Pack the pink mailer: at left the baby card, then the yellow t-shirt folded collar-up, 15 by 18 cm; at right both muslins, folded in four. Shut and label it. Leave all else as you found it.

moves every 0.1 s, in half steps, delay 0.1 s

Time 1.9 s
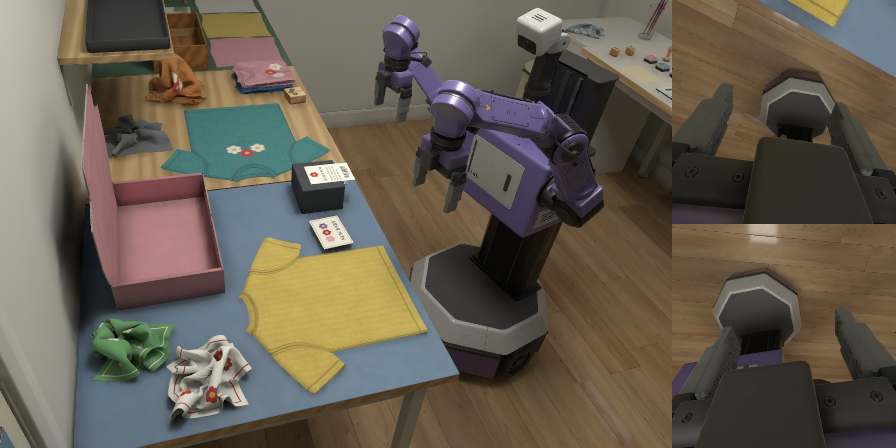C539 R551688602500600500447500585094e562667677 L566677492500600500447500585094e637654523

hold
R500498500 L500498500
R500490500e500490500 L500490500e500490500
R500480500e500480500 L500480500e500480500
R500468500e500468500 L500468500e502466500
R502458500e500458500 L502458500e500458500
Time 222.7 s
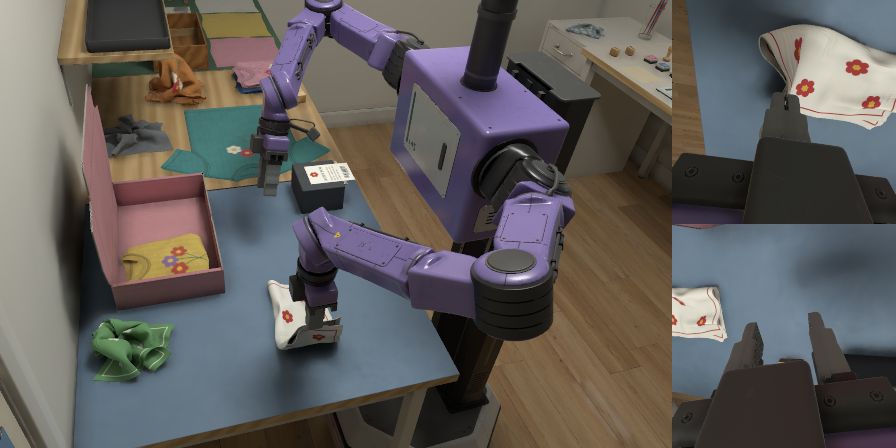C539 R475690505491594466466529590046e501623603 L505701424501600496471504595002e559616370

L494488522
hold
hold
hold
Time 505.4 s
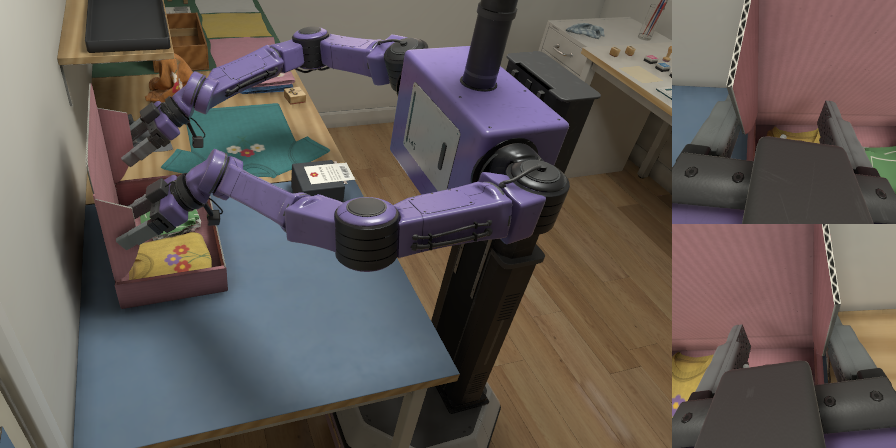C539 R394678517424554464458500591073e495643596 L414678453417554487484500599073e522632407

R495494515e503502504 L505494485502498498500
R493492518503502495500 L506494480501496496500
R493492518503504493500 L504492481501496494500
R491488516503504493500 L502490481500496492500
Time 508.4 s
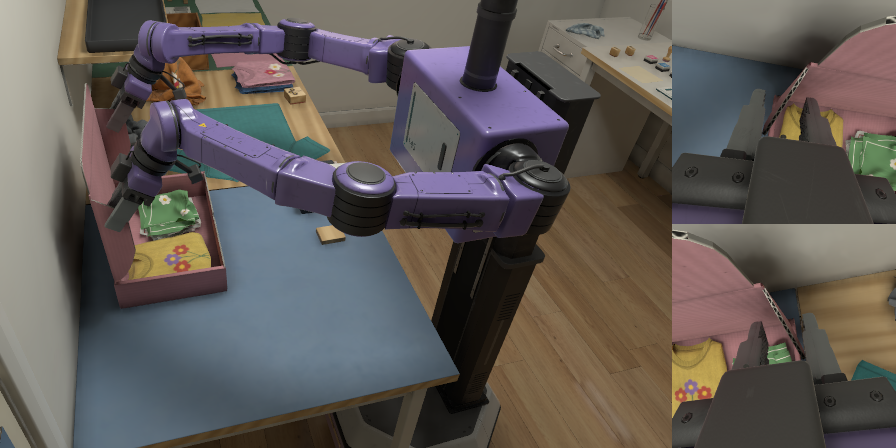C539 R389665525446582484471500596029e486634583 L413664444446582483470499595030e519623418

R507500493500506498493 L502500510500494500492
R507500494500506500500 L502500510500494500500
R507498494500506500493 L502500508500494500494
R507498493500506500500 L502500508
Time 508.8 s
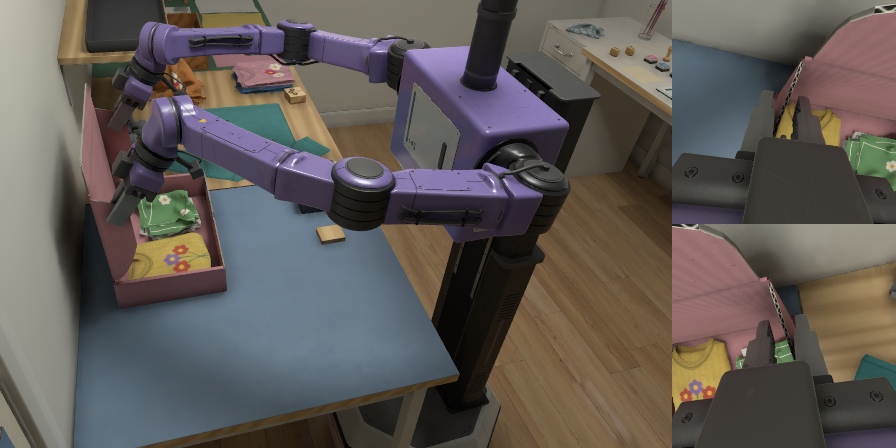C539 R390665524445582486475500597015e486633582 L414664446447582481467500594016e519623420

R505498493 L502498508500496500497
R505500493500504500500 L502498508500496500500
L501498506
R504500497
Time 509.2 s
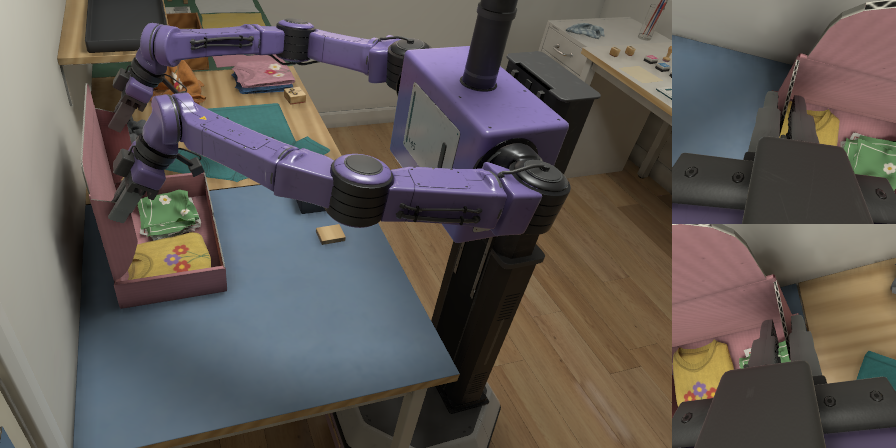C539 R391665523445582487477500597015e485633582 L414664447447583480464500593013e518623421

R502500500500500500497
hold
hold
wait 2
R500500500500500500497 L502500498500500500497
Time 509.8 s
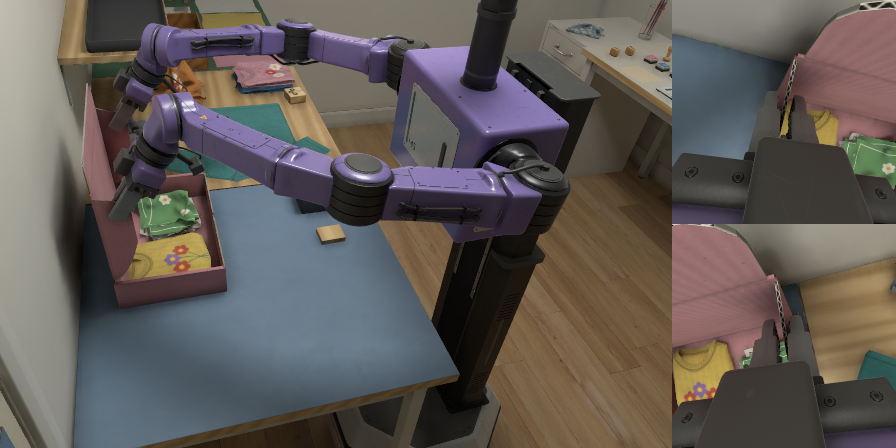C539 R391665523445582487477500597013e485633582 L414664447447583480464500593013e518622421

R500500502
R501500504500498500500 L503500495
R501500504 L504500497500502500500
hold
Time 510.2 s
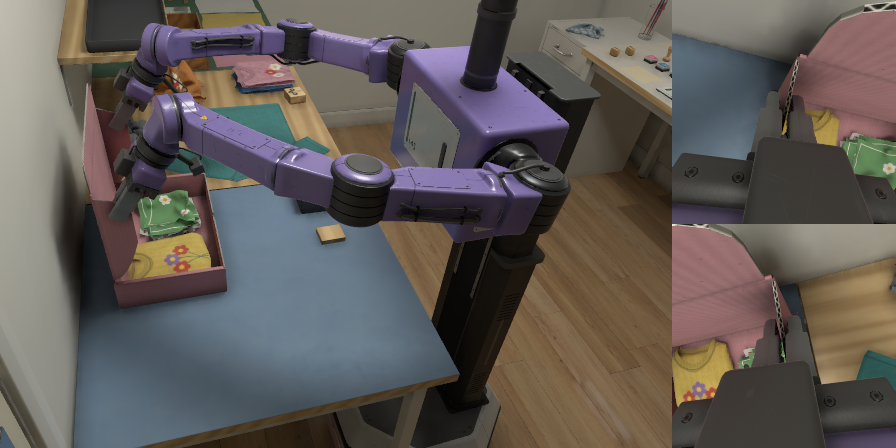C539 R391665523445582487477500597010e486633582 L414664447447583480465500593010e518622420

hold
R500500500500500500503 L500500500500500500503
R500500500500500500497 L500500500500500500497
R500500500500500500497 L500500500500500500497
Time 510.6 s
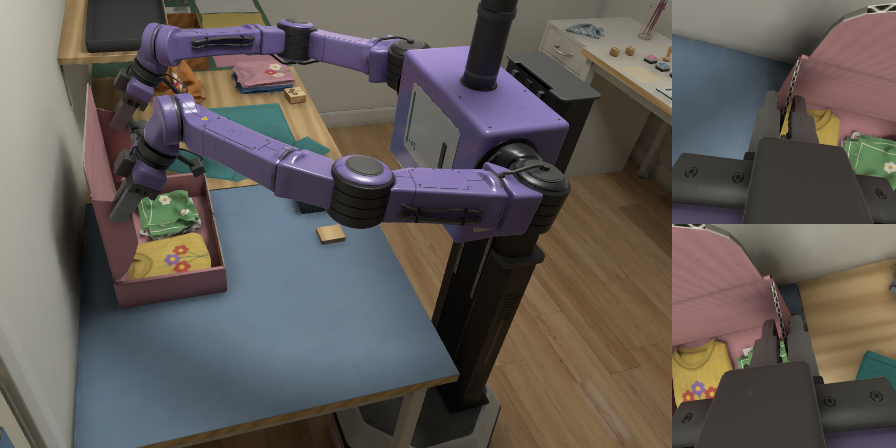C539 R391665523445583487477500597008e486633583 L414664447447582480465500594013e519622420

R500500500500500500497
R500498500500500500497 L500500500500500500497
hold
hold
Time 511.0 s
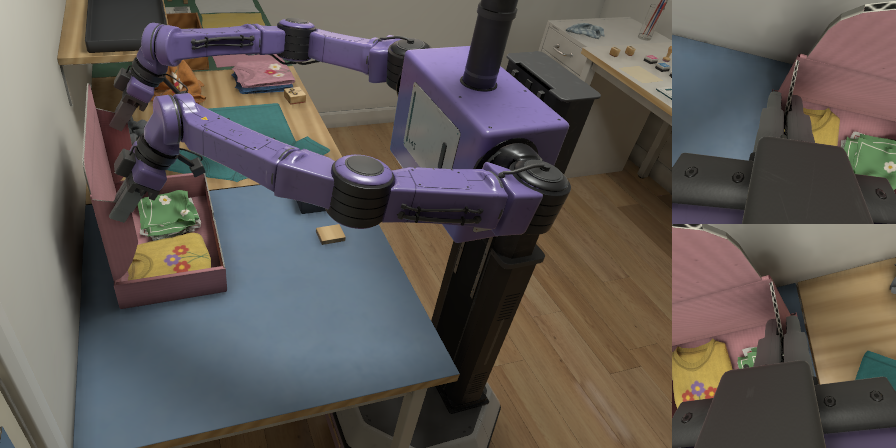C539 R391665523445583486476500597007e486633583 L414664447447583480465500594007e519622420

hold
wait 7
R506500501500500502500 L504500501500498502500
R511500502499500504500 L511502502499498506500
R519502504498500509500 L517504505498500509500
